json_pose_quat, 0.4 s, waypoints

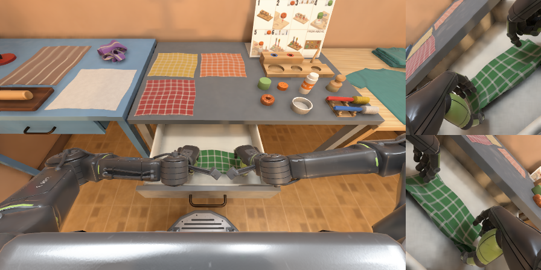R 338 -145 757, -1 0 -100, 98 19 -1, 41, tips 15 8 124, 15 85 125, 6 43 74, -10 40 66, -22 39 60. L 337 35 759, 0 -1 -100, -99 17 0, 45, tips 15 -17 125, 21 -77 126, 4 -77 125, -13 -77 121, -27 -79 109. Base. Head 0 54. Camera 94 -1 1305, 58 0 -81, 0 -100 0
{"right": {"position": [0.338, -0.145, 0.757], "rotation": [0.004, -0.637, -0.771, 0.002], "gripper": 0.041, "thumb": [0.015, 0.008, 0.124], "index": [0.015, 0.085, 0.125], "middle": [0.006, 0.043, 0.074], "ring": [-0.010, 0.040, 0.066], "little": [-0.022, 0.039, 0.060]}, "left": {"position": [0.337, 0.035, 0.759], "rotation": [0.002, 0.644, -0.765, 0.002], "gripper": 0.045, "thumb": [0.015, -0.017, 0.125], "index": [0.021, -0.077, 0.126], "middle": [0.004, -0.077, 0.125], "ring": [-0.013, -0.077, 0.121], "little": [-0.027, -0.079, 0.109]}, "base": [0.000, 0.000, 0.000], "head": [-0.001, 0.951]}

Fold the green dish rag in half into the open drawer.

{"right": {"position": [0.370, -0.132, 0.853], "rotation": [0.001, -0.640, -0.768, -0.002], "thumb": [0.015, 0.009, 0.124], "ring": [-0.010, 0.040, 0.065], "little": [-0.021, 0.039, 0.060]}, "left": {"position": [0.371, 0.075, 0.855], "rotation": [0.002, 0.643, -0.765, 0.001], "thumb": [0.015, -0.016, 0.125], "little": [-0.027, -0.080, 0.109]}, "head": [0.001, 0.950]}
